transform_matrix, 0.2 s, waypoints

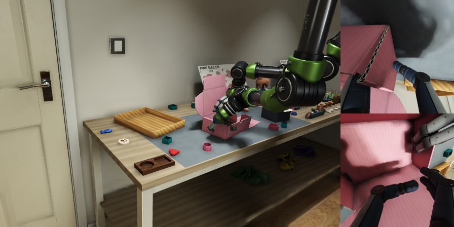R 569 5 882, 16 46 -87, -14 89 44, 14, tips 0 27 116, 12 57 147, -12 58 147. L 517 118 830, 56 -10 -82, 1 99 -11, 3, tips 0 -2 142, 12 -24 146, -12 -22 146. Base. Camera -257 910 1277, 78 -54 -32, -56 -83 3
right matrix: -0.978 -0.137 0.159 0.569 -0.049 0.885 0.462 0.005 -0.204 0.444 -0.872 0.882; gripper: 0.014; thumb: 0.000 0.027 0.116; index: 0.012 0.057 0.147; middle: -0.012 0.058 0.147
left matrix: -0.826 0.009 0.564 0.517 -0.055 0.994 -0.096 0.118 -0.561 -0.111 -0.820 0.830; gripper: 0.003; thumb: 0.000 -0.002 0.142; index: 0.012 -0.024 0.146; middle: -0.012 -0.022 0.146
base: 0.000 0.000 0.000

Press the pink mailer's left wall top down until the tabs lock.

right matrix: -0.967 -0.228 0.109 0.578 -0.151 0.866 0.476 0.028 -0.203 0.445 -0.872 0.848; index: 0.012 0.056 0.147; middle: -0.012 0.057 0.147
left matrix: -0.830 0.008 0.558 0.517 -0.052 0.995 -0.091 0.118 -0.556 -0.104 -0.825 0.828; gripper: 0.000; thumb: 0.000 -0.015 0.135; index: 0.012 -0.009 0.141; middle: -0.012 -0.005 0.140
